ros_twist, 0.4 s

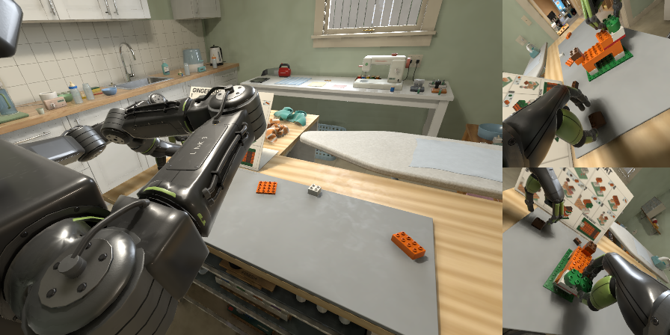R 395 111 117, 2 -5 -100, 98 -17 2, 23, tips 14 28 124, 23 65 125, 5 67 124, -10 43 56, -22 42 51. L 576 283 60, -1 -3 -100, 1 100 -3, 46, tips 15 -16 124, 24 -77 125, 6 -77 125, -10 -40 66, -22 -39 59. Base. Camera 0 -407 490, 72 47 -51, 52 -86 -6

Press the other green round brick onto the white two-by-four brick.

right_twist: {linear: {x: -0.001, y: -0.002, z: -0.010}, angular: {x: 0.00, y: 0.00, z: 0.00}}
right_gripper: {position: 0.008}
right_thumb: {thumb_x: 0.000, thumb_y: 0.000, thumb_z: 0.000}
right_index: {index_x: 0.002, index_y: 0.004, index_z: 0.002}
right_middle: {middle_x: 0.000, middle_y: 0.000, middle_z: 0.000}
right_ring: {ring_x: 0.000, ring_y: 0.000, ring_z: 0.000}
right_little: {little_x: 0.000, little_y: 0.000, little_z: 0.000}
left_twist: {linear: {x: -0.001, y: -0.001, z: 0.000}, angular: {x: 0.00, y: 0.00, z: 0.00}}
left_gripper: {position: 0.046}
left_thumb: {thumb_x: 0.000, thumb_y: 0.000, thumb_z: 0.000}
left_index: {index_x: 0.000, index_y: 0.000, index_z: 0.000}
left_middle: {middle_x: 0.000, middle_y: 0.000, middle_z: 0.000}
left_ring: {ring_x: 0.000, ring_y: 0.000, ring_z: 0.000}
left_little: {little_x: 0.000, little_y: 0.000, little_z: 0.000}
cmd_vel: {linear: {x: 0.000, y: 0.000}, angular: {z: 0.000}}
